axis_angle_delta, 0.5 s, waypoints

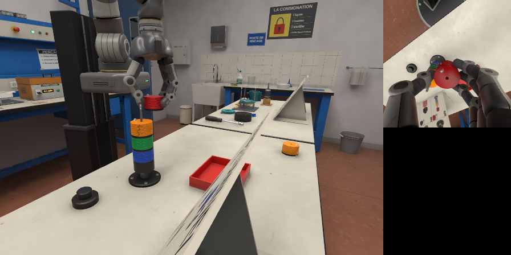R 360 -299 1097, 0 0 -100, 78 62 0, 52, tips 0 -39 176, 30 22 178, 0 37 178, -30 21 178. Base. Camera 589 -864 1191, -19 94 -29, 98 20 1

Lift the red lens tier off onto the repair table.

position: 0.7 6.1 -8.6; rotation: 0.54 -0.82 0.16 0.2; gripper: 3.8; thumb: 0.0 0.7 -0.2; index: 0.0 -0.4 -0.1; middle: 0.0 -0.3 0.0; ring: 0.0 -0.4 -0.1
base: 0.0 0.0 0.0
